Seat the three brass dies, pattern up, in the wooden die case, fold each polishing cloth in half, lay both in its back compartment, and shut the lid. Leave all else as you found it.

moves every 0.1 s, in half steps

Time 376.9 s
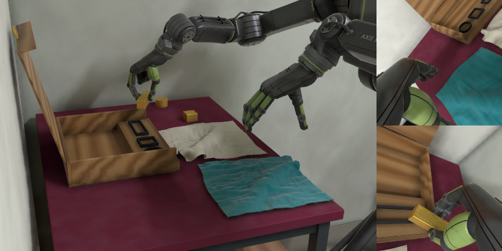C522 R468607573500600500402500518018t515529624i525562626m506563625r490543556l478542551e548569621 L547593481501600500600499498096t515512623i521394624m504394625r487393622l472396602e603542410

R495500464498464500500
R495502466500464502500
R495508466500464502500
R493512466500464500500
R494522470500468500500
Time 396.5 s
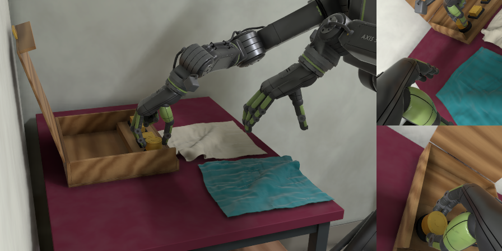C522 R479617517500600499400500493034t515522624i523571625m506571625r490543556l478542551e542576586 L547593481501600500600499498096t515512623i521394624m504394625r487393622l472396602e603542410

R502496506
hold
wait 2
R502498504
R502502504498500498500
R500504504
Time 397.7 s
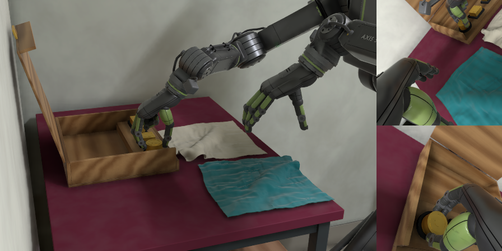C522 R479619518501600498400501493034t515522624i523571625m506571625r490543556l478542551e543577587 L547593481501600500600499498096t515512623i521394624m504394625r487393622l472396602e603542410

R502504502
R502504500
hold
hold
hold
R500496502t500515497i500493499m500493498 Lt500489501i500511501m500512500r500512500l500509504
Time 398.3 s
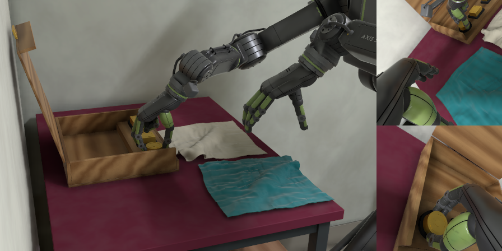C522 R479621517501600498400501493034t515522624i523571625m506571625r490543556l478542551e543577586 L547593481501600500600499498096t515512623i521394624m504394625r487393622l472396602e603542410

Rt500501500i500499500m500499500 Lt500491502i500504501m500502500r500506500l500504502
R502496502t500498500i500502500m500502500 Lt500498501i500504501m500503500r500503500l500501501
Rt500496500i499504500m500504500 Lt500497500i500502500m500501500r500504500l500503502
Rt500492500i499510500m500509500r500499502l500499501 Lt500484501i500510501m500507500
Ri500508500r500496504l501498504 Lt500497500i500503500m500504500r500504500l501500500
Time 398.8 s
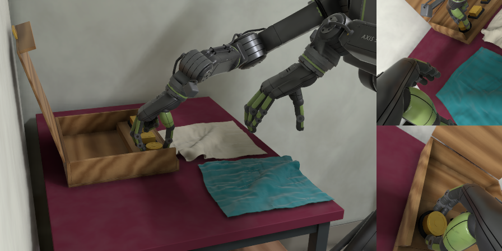C522 R479621517501600498400500493044t515517625i523576626m507576626r490543556l478542551e543577586 L547593481501600500600499498082t515500625i521405626m504402625r488404622l472403606e603542410

Rt500496500r500499505l500499503 Lt500501500i500499500m500501500r500501500l501501501
Ri501501500r500499503l501498505 Lt500489500i500506500m500504500
R502496502t500501500r500501505l500500503 Lt500502499i500501499m500502500l500502501
R502490502l500500503 Lt500493500i500503500m500503500
R502480502l500500502 Lt500509499i500496499m500499500
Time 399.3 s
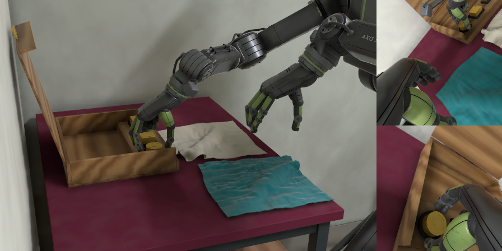C522 R479620518501600498400500493053t515513625i524581626m507581626r490541563l478540557e543577586 L547593481501600500600499498073t515495625i521408626m504406625r488405622l472404606e603542410

R502468502r500500502
R502462502 Lt500506499m500499500
R500458502r500499501l500500501 Li500499500
R500462502r500499501
R502470502l501499501
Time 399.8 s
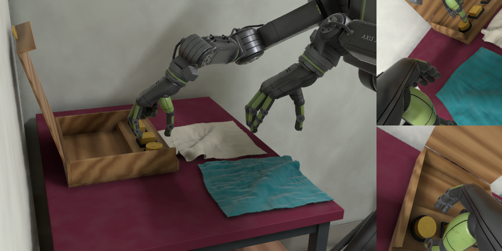C522 R478611518500600498400500493053t515513625i524581626m507581626r490541566l478540559e541574587 L547593481501600500600499498080t515501624i521406625m504405625r488405622l472404607e603542410

R502482502
hold
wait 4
L502498504
hold
hold
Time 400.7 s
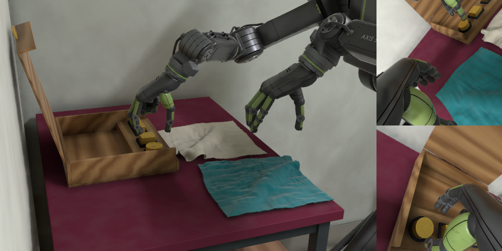C522 R479609518501600498400501493053t515513625i524581626m507581626r490540566l479539559e541573587 L547593481501600500600499498080t515501624i521406625m504405625r488405622l472404607e603542410

hold
Rt500499500i500501500
Rt500494501i499507501m500504500r500499505l500500501
Rt500485501i498513501m499512501r499501525l501498514
Rt500479499i498520499m498520500r497526550l499509538
Rt500481497i498518497m498521499r497554549l493541547
Rr498564529l492564528
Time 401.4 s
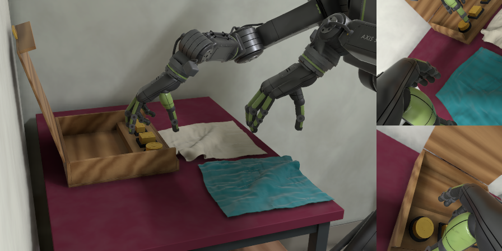C522 R479609518501600498400501493096t515491624i522603625m505603626r487575621l476560606e541573587 L547593481501600500600499498080t515501624i521406625m504405625r488405622l472404607e603542410

Ri499505499l492554506
Rr501517499l499527495
Rr500506499l500510496
Rr500503499
hold
R505498508498498500500t500511502i500490501m500489500r500490500l501496502 L498500506
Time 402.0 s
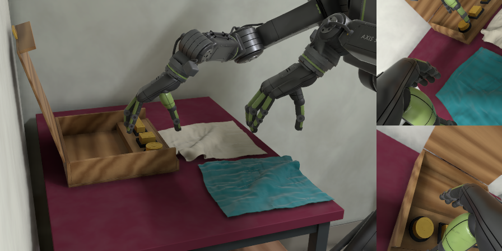C522 R479609518501600498400501493096t515488623i521606624m504606625r487606622l472602603e541573587 L547593481501600500600499498080t515501624i521406625m504405625r488405622l472404607e603542410

R509498517498496500500t501512503i500497501m500498500r500494500l500498501e500498524 L493504517
R517498535500490500500t500508501i500498500m500497500r500498500l500497502 L485512533
R522496556500484500500t500504500i500496500m499495500r500496500l500497501 L474520552e445512536
R530498572500480500500i500495500m499495500 L465526567e432514551
R534500580500480502500i500495500m500495500r500496500 L460528575500500502500e430522560
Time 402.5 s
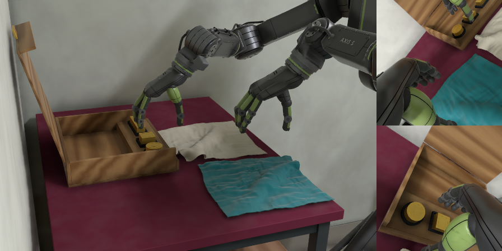C522 R483609529500600498402500482082t515499624i521596626m504597625r488597622l473596606e543574602 L541597492501600500600499498080t515501624i521406625m504405625r488405622l472404607e591545418

R536500579500478502500t500508501i500497501m500499500r500498500 L462530577e435522563
R536498579500478500500t500499500i500498500m500498500l500498501 L462530575
R536496577500478500500t500498500 L461528573
R536498577500478500500 L461530573
R536502577500478500500 L461534573500502502500
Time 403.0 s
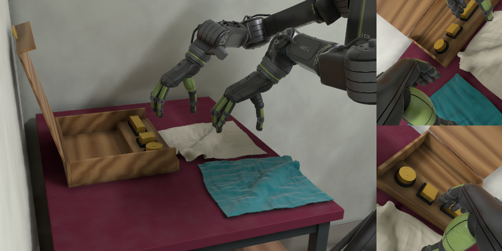C522 R492609548499600498407499464079t515500625i521594626m504595625r488595622l473594607e553571627 L531605510500600500600500498080t515501624i521406625m504405625r488405622l472404607e576552437

R536504577500478500500 L459538573
R536508573500478500500l500501500 L459542573e468524579
R531516568500480500500 L463546569e474524578
R529524558500484500500l500501500 L468540559e483524565
R521532544500488500500l500501500 L477528540e492520547
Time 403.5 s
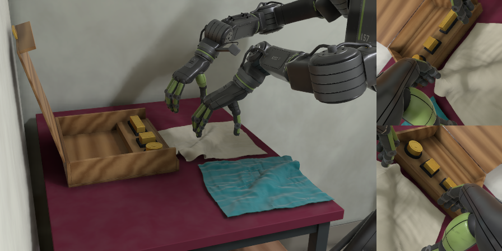C522 R501613569499600498416498446080t515499625i521594625m504595625r488595622l472595607e567563646 L519617530500600499600500497080t515501624i521406625m504405625r488405622l472404607e568559458

R516532531500490500500 L488516523e496512528
R511524517
R507514508500498500500 L502500500
R504504502
hold
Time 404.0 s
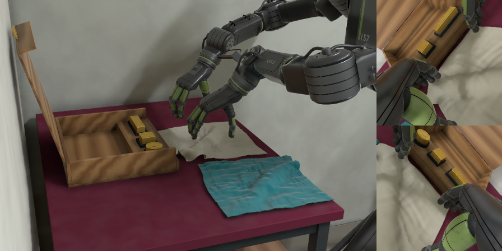C522 R503619575499600498419498441080t515499625i521594625m504595625r488595622l473594607e571562649 L517620535499600500600501497080t515501624i521406625m504405625r488405622l472404607e567560461

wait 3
R502498498
R502498496 L502498496
R502498496
hold
hold
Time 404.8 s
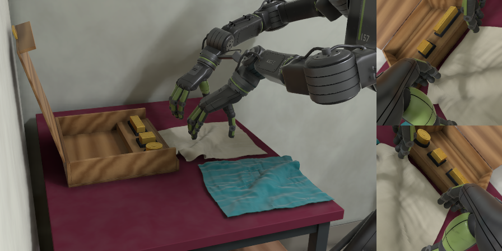C522 R503620574499600498419498441080t515499625i521594625m504595625r488595622l473594607e571562649 L517620535499600500600501497080t515501624i521406625m504405625r488405622l472404607e567560461

R504504498 L516508501
R506512498502500502500 L528520504500502502500
R506518498 L535532505
R506522498 L532536504
R504524500 L516534499
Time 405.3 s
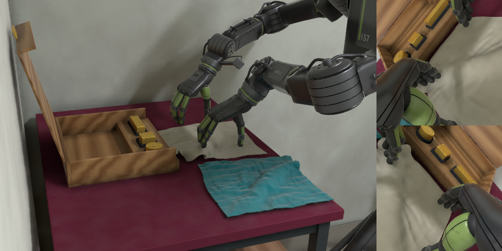C522 R504625574498600499419498441080t515499625i521594625m504595625r488595622l473594607e571564648 L523628536499600500600501496080t515501624i521406625m504405625r488405622l472404607e569565461

R504524500 L493524492
R502524498 L479514490
R502520498 L475506490e498496502
R502516498 L481506493e496494504
R502514500 L490506495
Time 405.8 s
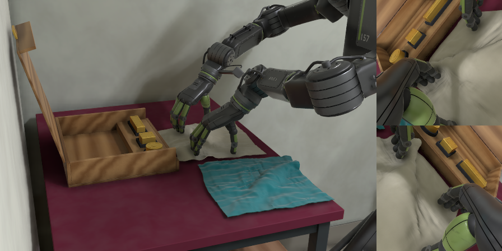C522 R504630574498600499419498441080t515499625i521594625m504595625r488595622l473594607e571566647 L518632534499600500600501496080t515501624i521406625m504405625r488405622l472404607e569566461

R502510500 L498506496
R504504500 L502504498
R504506500t500501500
hold
hold
R502504500500502500500r500496500l500498501 L502504498t500498500r500505500l500504502
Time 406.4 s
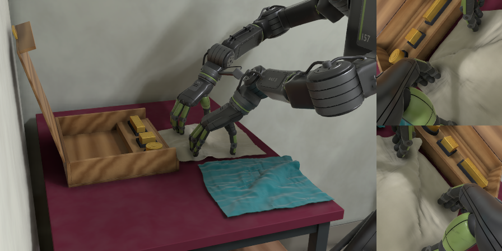C522 R504631574499600499419498441080t515499624i521594625m504595625r488595622l473594607e571567647 L518632534499600500600501496081t515502624i521406625m504405625r488405622l472404607e569566462

Rt501514501i500493501m500496500r500494500l500496501 L500504496t500486501i500506501m500503500r500506500l500505502
R500504500500500500500t502529500i500486501m500492500l500497501 Lt501472500i500514501m500507500
R498504502t503542496i500480500m500488500 L500504494t502458496i499521500m500511500r500503500
Rt502540495i500483499m500489499r500498500l500499501 L498504494t502459494i499517499m500511499r500503500l500502501
R496506498t502535491i500484497m500489498r500493500l500493501 L494506494t503463491i500516497m500512498r500508500l500508501
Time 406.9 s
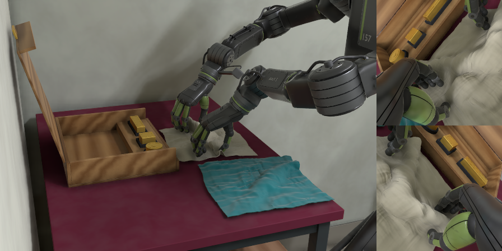C522 R504631575499600499419499441029t516534622i521574626m504583625r488588622l472591609e571567647 L517632534499600500600501496028t517464621i520426626m504417625r488412622l472410609e569566461

R496506496t502522492i500483496m500483498r500481500l500481501 L496504494t501481493i500516496m500516498r500518500l500518500
R500504500t500507497i500487497r500485500l499484500 Lt500495499i500511498m500513499r500513500l500514500
R504502504t499494502i499495499m500493500r500490500l499492499 L506502496t499507503i500503499m500506500r500509500
R504500504t498480506i500506501m500503501r500500499l500502499 L506500498t498520507i500493502m500498502r500501500l500498499
R502500502t498474507i500512502m500507502r500504500l501505499 L504500498t498526506i500488502m500495502r500497500l500496500
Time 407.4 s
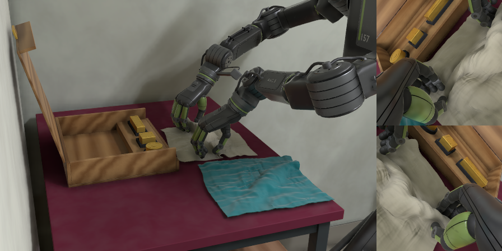C522 R503632574499600499419498441018t516535621i521565623m504570624r488573622l472575610e571567646 L516632533498600500600502496016t516462621i521433624m504428624r488427622l473425609e569566461

Rt499482505i500509502m500504502r500501500l501501499 L502500496i500492502m500498502r500499500l500499500
R498502500t499487503i500507502 L500502496t500516502i500494501r500501500
Rt499494502i500498501m500496501r500495500l500496500 Lt500506502i500502501m500504501r500505500l500504500
R502504502t499504500i500497500m500499500r500495500l500495500 L504504496t500495500i500504500m500501500r500506500l500506500
R502506502t500515497i500491498m500496499r500495500l500495500 L504504494t501483496i500509498m500503498
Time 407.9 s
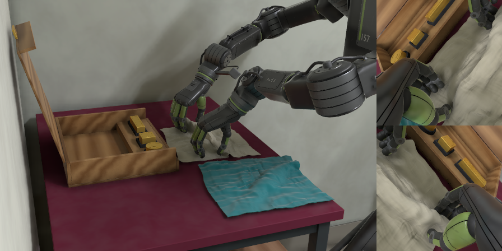C522 R502631574499600499419498441028t517528624i521571626m504572626r488570622l473572609e570567646 L516632532498600500600502496029t516473624i521429626m504429625r488430622l472428610e569566461

R500506504t501527490i500485496m500492497r500496500l500496500 Lt502470489i500516495m500508497r500504500l500505500
R498504502t502532486i500483495m500490497 L500504494t503469487i500517495m500509497
Rt502525488i499487496m500491497r500497500l500497500 Lt502480491i500514496m500508498r500503500l500503500
R500500500t502514494i499490497m500493499r500497500l500497500 L500500496t501493497i500508498m500505499r500504500l500503500
R500500500t502514494i499489497r500497500l500497500 Lt498519509i500496503m500500503r500505500l500505500
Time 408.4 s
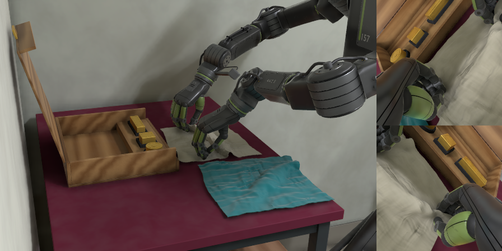C522 R501632575499600499419498441000t516549618i521562623m504562623r488565622l473567609e570568646 L516633532498600500600502496000t517448616i521441623m504439622r488436622l472433610e570566460

R498500500t502515493i500487496m500495499r500497500l500497500 L500498496t498516509i500502503m500500504r500506500l500506500
R496502500t502516492i500486495m500495499r500496500l500496500 Li500498502r500506500l500506500
R496502500i499485495m500494499 L498502494t499501502i500501501m500503501r500506500l500506500
R496502500t502517491 Lt500498501i500503501m500504501r500506500l500506500
R496502500r500498500l500499500 L497504492m499505500r500506500l500506500
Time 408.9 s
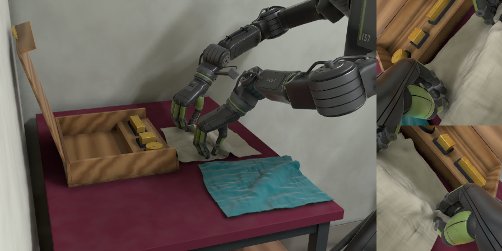C522 R501632575499600498419498441000t516549618i521562624m504560624r488561622l472563609e570568646 L515632532498600500600502496004t516461625i521443626m504442626r488445622l472443610e570566460

R496502500t503518491i499484495m501495498l500498500 Lt499496500i500505500m499505500r500506500l501506500
R496502500 L499506492t499494499i500507499m500506499r500506500l501506500
R494502502i499483494m500494498r500499500 L497506492t499498499i500507499m500505500r500506499l501506499
Rt503519490r500498500l500499500 Li500506499m500505500
R496500500i499482493l500499500 L495502492500500500500i499505498m500505500
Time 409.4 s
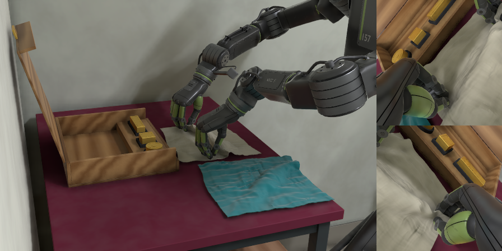C522 R500631575499600498419498441000t516550619i520562625m504560624r488558622l472560609e570568645 L515632531499600500600501496000t517462625i522450626m504450625r488453621l473451609e570566460

R498494500m501493497 L498498494t499489497i499505498m500501499
R498486500t503519489l500499500 L500490496t501476490i498511495m501503497
R500478500i500481493 L502480498t503464482i498518491m501506495
R502470500t503520489 L504468500t504465481i498520490m501507496
R504464500 L504462500
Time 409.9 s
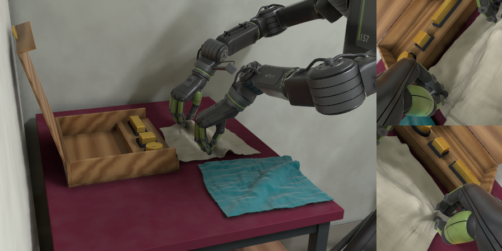C522 R499627575499600499419499441000t517550619i521562625m505560624r488558622l472559609e569566646 L514628530499600500600501496000t515454623i521449626m505452624r488453621l473451609e569564459

R504470498m500493497r500499500 L504468498t505469482
R502478498i498480493l500499500 L502478498t505472485i498519491m500506497r500496500l500497500e494482500
L502488500l500496500
Rm500492497 Lt504473485i498519491
Ri500480492 Lt503481491i498514494m500504498
Rt504521489r500499500 Lt502488494i499510496m499502499
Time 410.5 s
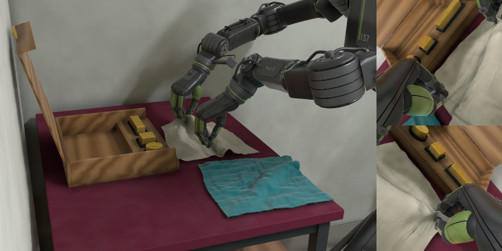C522 R500624575499600499419498441000t516550619i520562626m504559624r488557622l472558609e569564647 L515624531499600500600501496000t515454623i521448626m505451624r488449621l473448609e568561458

Ri500479492l500499500 Lt501495497i500506498m499500500
Rt503521488 Lt500502499i501502499m499498501
Rm500491496r500499500 L502498498t500501499i500502499
Rt503521488
hold
Rm501491496
Rl500499500
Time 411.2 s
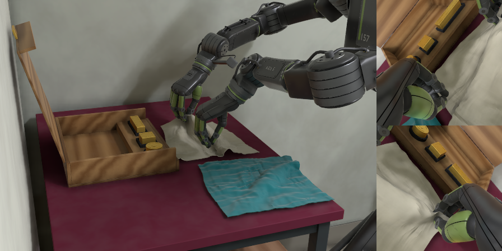C522 R500624575499600499419498441000t515551620i522562626m503559625r488555622l472557609e569564647 L515624531499600500600501496000t514458623i522448626m503449625r488449621l473448609e568561458

Ri498479492 L506498506500498500500t500502501i500498501m500497501r500496501l499496501
L511498513500496500500t500513502i502486502m500487501r500488501l498489502
L514498521500494500500t500523501i500480501m501478501r500476501l499478501
L514498523500494500500t500523501i499480500m501483500r500481500l500481500
L511498513t500515500i498485499m501487499r500489499
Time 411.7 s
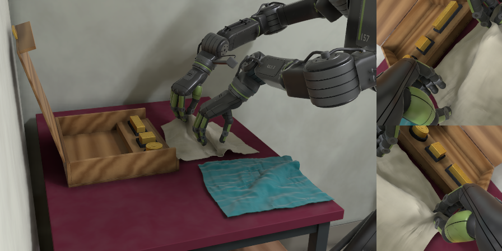C522 R500624575499600499419498441000t515551620i522561626m503559625r488555622l472556609e569564647 L517624535499600500600501500036t514480624i522428627m504429626r487428622l471426610e568562462

R502496498 Li499493499m500493499r500494499l501493499
L504498500
Lt501500500i500500499
hold
L502510498
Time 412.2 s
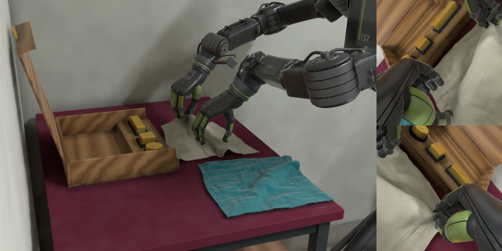C522 R500623575499600499419498441000t515551620i522561626m503559625r488555622l472556609e569564647 L517624535499600500600501500045t515483624i521424625m504424625r487423621l472422609e568562462

L502524498
L504530500
L502528500
L502524498
L502516498
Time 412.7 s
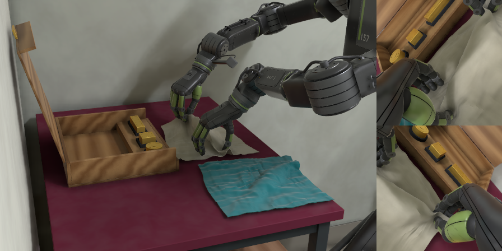C522 R500623575499600499419498441000t515551620i522561626m503559625r488555622l472556609e569564647 L517632535499600500600501500044t515483624i521424625m504424625r487423621l472422609e569567464

L502510498
L504508498
Lt500499500
hold
hold
L502508498t500499500i500501500r500506500l500505500
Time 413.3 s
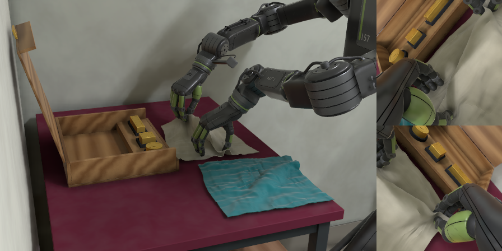C522 R500623575499600499419498441000t515551620i522561626m503559625r488555622l472556609e569564647 L517632535499600500600501500045t515483624i521424625m504424625r487423621l472422609e569567464

L502506496500500500500t501485498i499507499m500503499
Lt502472493i499514497m500507498
L502506496500502500500t503462488i499520495m500510497
L504506496t503471489i500519495m500510498r500503500l500504500
Lt502484494i500515497m500509499r500506500l500506500
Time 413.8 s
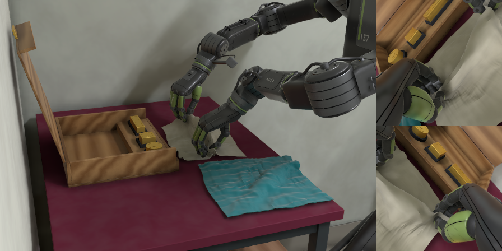C522 R499624575499600499419498441000t515551620i522561626m503559625r488555622l472556609e569565647 L516633535499600500600501499000t517451616i521438622m504434622r487430621l472428609e569567463

L506500496i500512498m501508500r500507500l501507500
L506502496500502498500t501491497i499513497m501507500r500506500l501506500
Lt501489495i499515495m500506499r500506500l500506500
L504504496498502500500t501487494i499517494m500507498r500505500l500506500
L504504494498502500500r500504500
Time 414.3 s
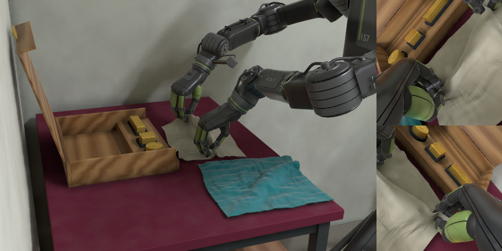C522 R500623575499600499419498441000t515551620i522561626m503559625r488555622l472556609e569564647 L516632535499600500600501497000t518451617i520438624m504440623r487440622l472438609e569567463

Lt501486493r500503500
L503504492t501485493i500518494m500507498l500502500
L501504492500502498500r500502500
Lt501484492i499519493l500502500
L504506494i498520492m501508497r500502500l500502500
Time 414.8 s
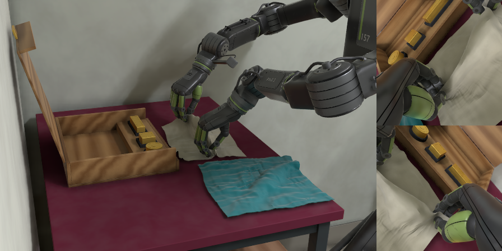C522 R500623575499600499419498441000t515551620i522561626m503559625r488555622l472556609e569564647 L516632534499600501600501496000t518451618i521438625m504441624r487443622l472441609e569567462

L502506494t501483491r500502500
L501506492498500498500e498494500
L501506490498502498500m500508497l500501500
hold
L501502490t501482491i499521492r500501500
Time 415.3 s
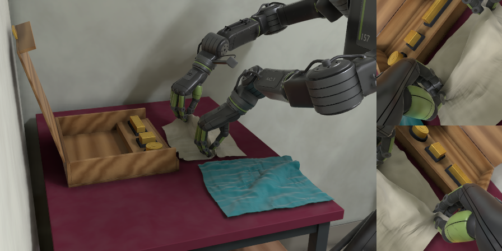C522 R500623575499600499419498441000t515551620i522561626m503559625r488555622l472556609e569565647 L516632534499600501600501494000t518451618i521438625m504442624r487445622l472443609e569566462

L501498492
L502490494m501508497l500501500
L504482496t502481490i500522491r500501500
L504470498m501509496l500501500
L504462500i499523491m500509496r500501500l500501500
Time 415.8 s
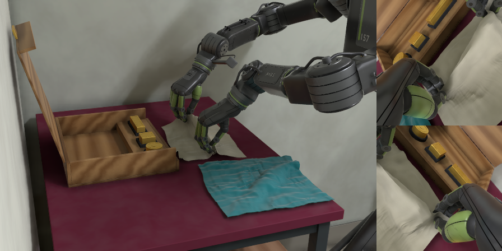C522 R499623575499600499419498441000t515551620i522561626m503559625r488555622l472556609e569564647 L516628533500600500600500495000t519451619i522438626m505442625r487446622l472444609e569564461

L502466500i498523491r500501500
L502476498t501481489
Lt502480489i501524491r500501500l500501500
Lm501509496
L502496500r500501500
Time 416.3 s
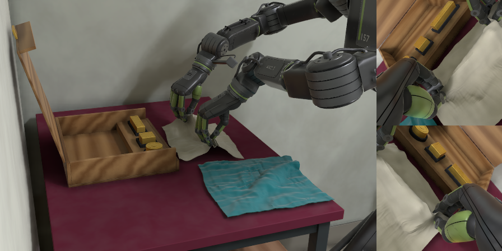C522 R500623575499600499419498441000t515551620i522561626m503559625r488555622l472556609e569564647 L516624533500600500600500495000t517451619i519438626m504444625r487447622l472445609e568562460

L502496500t502479489i501524490m501509496r500501500l501501500
Lm500509496
hold
Lt502479488i501525490r500501500l500501500
Lm501510495
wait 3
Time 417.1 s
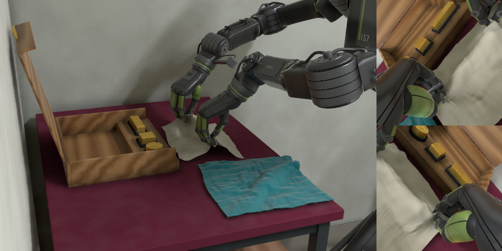C522 R500623575499600499419498441000t515551620i522561626m503559625r488555622l472556609e569564647 L516624533500600500600500495000t518450620i520438627m504444625r487449622l472447609e568562460

R506484500502498496500 L504484500502500498500
R510466501503496492500 L508466499504498494500e494478498
R516440505505492488500 L514442501505494488500
R525422506507490481500 L520424502507494481500
R535414509506492477500 L531416508508496477500
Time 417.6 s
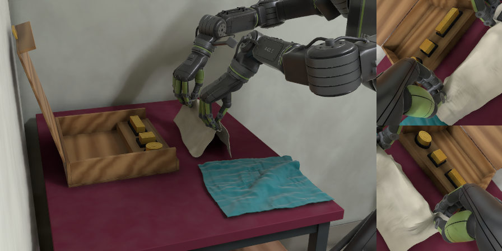C522 R504610577511599503423510437000t515551620i522561626m503559625r488555622l472556609e568560648 L520610534511599505599489498000t518450620i520438627m505444625r487449622l472447609e567556459

R545416513508496475500r500499500 L543418513508498475500
R556432518510498475500 L554432518508500475500e494470500
R562448521510500475500e505470512 L562448519508502475500e494478504
R564472521508500477500 L564472521508502477500e498496504
R560490519506500479500 L560492519506500479500
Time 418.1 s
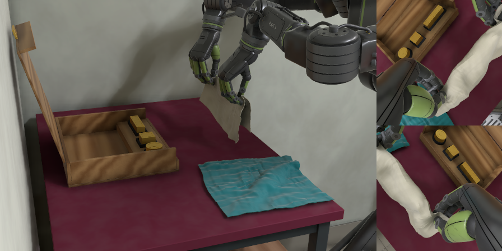C522 R520596583531594511428531437000t515551620i522561626m503559625r488554622l472556609e569551651 L536597540532594512595468496000t518450620i520438627m505444625r487449622l472447609e566549458

R537512511505500486500 L535514511505500486500
R506528500503502492500 L506528500
R475542488500500498500 L475542488
R454550479498500504500 L452550480498500504500
R446552478498500506500 L444552478496500506500
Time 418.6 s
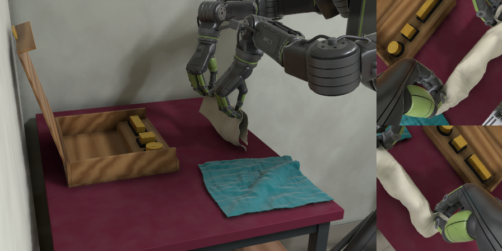C522 R516607581535593512429534438000t515551620i522561626m503559625r488554622l472556609e567555648 L531607538535593512594465496000t518450620i520438627m505444625r487449622l472447609e567555459

R444550478499500508500 L444550478496500506500
R446548480499500508500 L446548478499500508500
R448546480497500508500 L450548480499500508500
R454544481497500508500 L454544481499500508500e501514512
R463542483499500508500 L461542483497500508500e499510514
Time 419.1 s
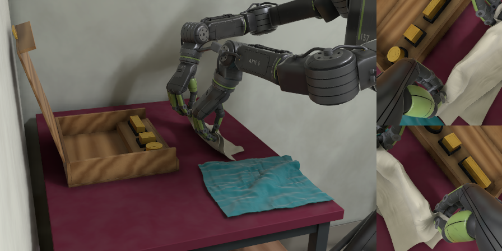C522 R501620576529595510428529437000t515551620i522561626m503559625r488554622l472556609e560564639 L517621533530595510595470496000t518450620i520438627m505444625r487449622l472447609e567560461

R471538486499500508500 L469536486497500508500
R475532490499500508500 L477532490498500506500
R481522493498502506500 L483524491500498506500
R489514493498500504500 L489516493
R498506496t503511494i498485495m501495498r500503500l500503500 L496508496500500502500t500488494i500518493m500505497r500496500l499496500
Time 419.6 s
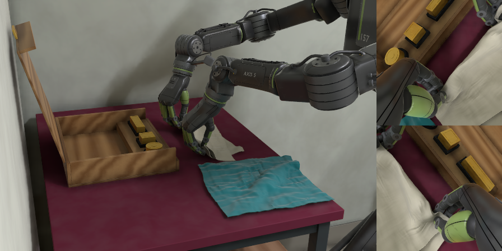C522 R495628574525597508426524437000t515551620i522561626m504559625r488554622l472557609e558568635 L511628531525596510597475497000t518450620i520438627m505444625r487449622l472447609e568563463

R502502498t501492502i499496498m501502500r500509500l500508501 Lt498507501i501506497m500496499r500489500l498490500
Rt500478504i499504499m500506500r500508499l500510500 L504500500t497521504i501497498m500491500l500487500
Rt500476505i500505500m500507501r500509500l500508500 Lt497524505i501495499m500490501r500488500l500491500
Rt500479503i500507500r500506500l501506500 Lt498520504i500492500l501493500
Rt500492501i500503500m500502500 Lt499507501i500496500
